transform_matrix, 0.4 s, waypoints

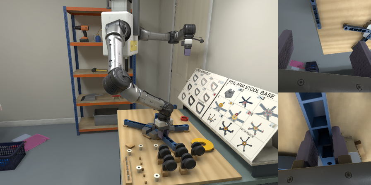R 345 -342 876, 0 0 -100, -79 -62 0, 25. L 470 130 1311, 0 0 -100, 0 -100 0, 94. Base. Camera 383 -1243 1406, -19 94 -29, 98 20 1
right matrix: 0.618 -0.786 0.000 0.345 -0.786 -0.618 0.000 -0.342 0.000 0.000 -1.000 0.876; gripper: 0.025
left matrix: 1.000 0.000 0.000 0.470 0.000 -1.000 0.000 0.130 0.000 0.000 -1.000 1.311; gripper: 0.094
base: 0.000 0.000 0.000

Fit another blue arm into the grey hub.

right matrix: 0.618 -0.786 0.001 0.345 -0.786 -0.618 0.000 -0.342 0.001 -0.001 -1.000 0.876; gripper: 0.044
left matrix: 1.000 0.000 0.000 0.470 0.000 -1.000 0.000 0.130 0.000 0.000 -1.000 1.312
